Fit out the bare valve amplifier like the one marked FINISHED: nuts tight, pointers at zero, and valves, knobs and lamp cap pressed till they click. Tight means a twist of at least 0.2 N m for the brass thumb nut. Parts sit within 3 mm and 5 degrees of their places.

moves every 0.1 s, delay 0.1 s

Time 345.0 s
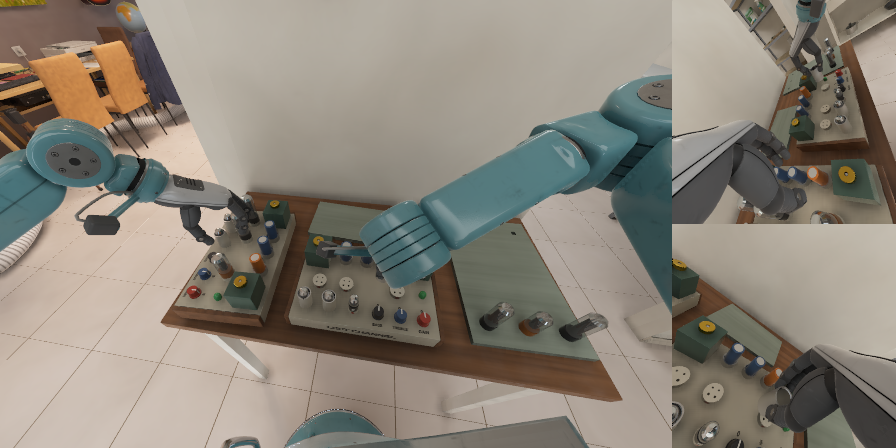C547 R518595311500600501538499592022t515527624i521564625m504566626e572526312 L445584326499600500415500447044t515483624i521423625m504423625e378558265 E494547

R469510481499501500500e453496504
R480507488e472503502
R491504494
R497501498500500501500
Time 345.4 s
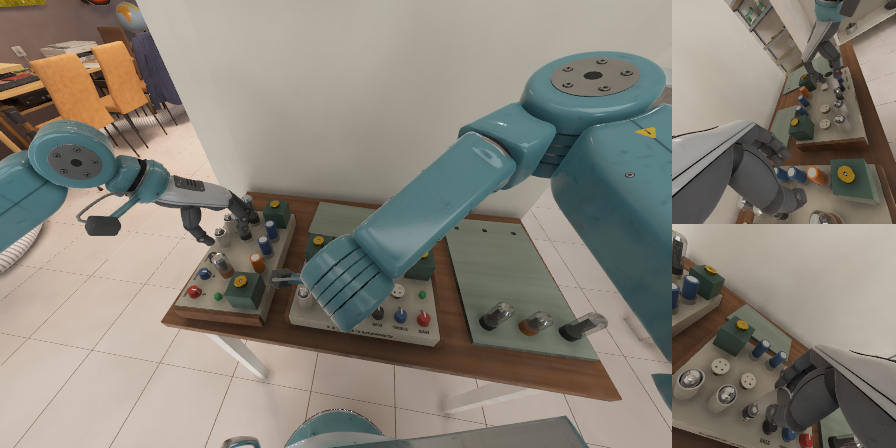C547 R508598305501600500539500592022t515527624i521564625m504566626e559525313 L445584325500600500415500447044t515483624i521423625m504423625e378558264 E494547

hold
hold
R500501501499500500500
R499503502498500499500
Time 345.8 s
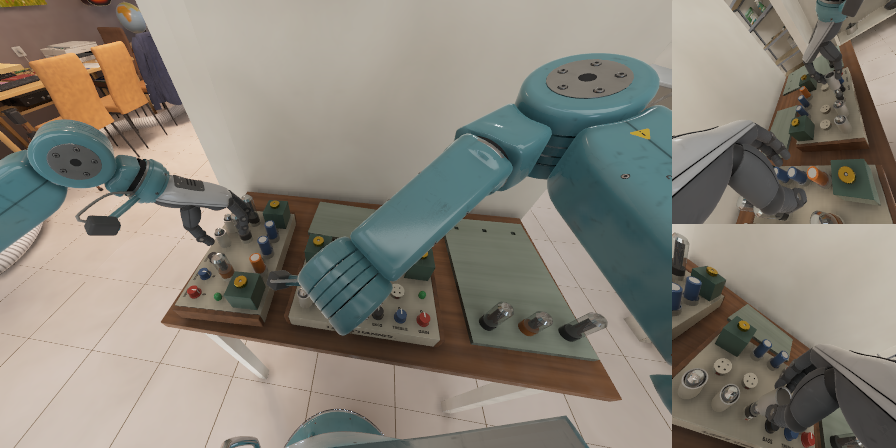C547 R508598305500600500539500592022t515527624i521564625m504566626e558525313 L445584325500600500415500447044t515483624i521423625m504423625e378558265 E494547

R499508503497500498500
R499513503
R499518502
R500521500499500500500
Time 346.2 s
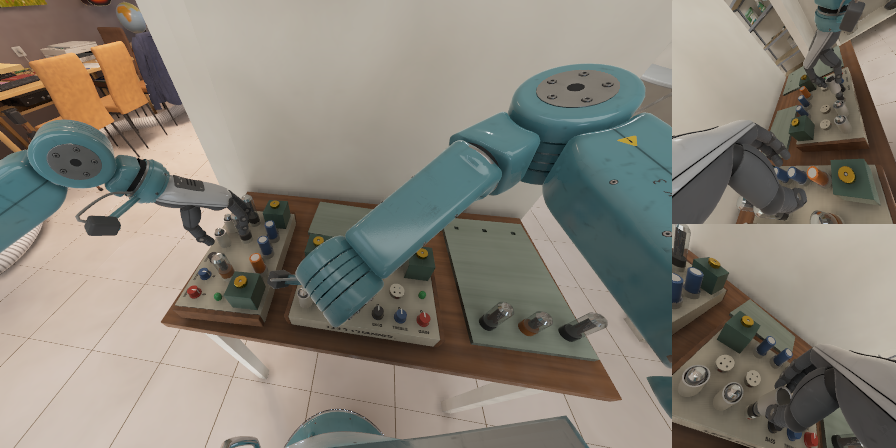C547 R508602306502600497539502592022t515527624i521564625m504566626e557527313 L445584325500600500415500447044t515483624i521423625m504423625e378558265 E494547

R500521500
R500520500
R500518500
R500515500
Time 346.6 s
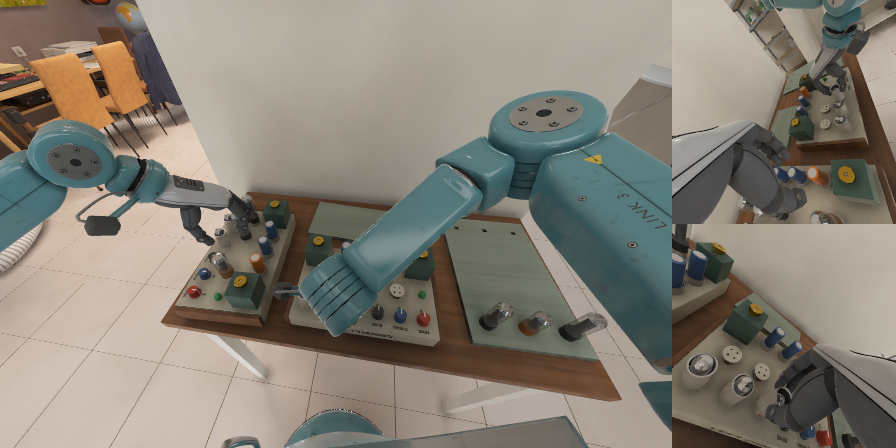C547 R508611306502600496539503592022t515527624i521564625m504566626e556533314 L445584325500600500415500447044t515483624i521423625m504423625e378558265 E494547

R500509500
R500505500
R500502500
hold
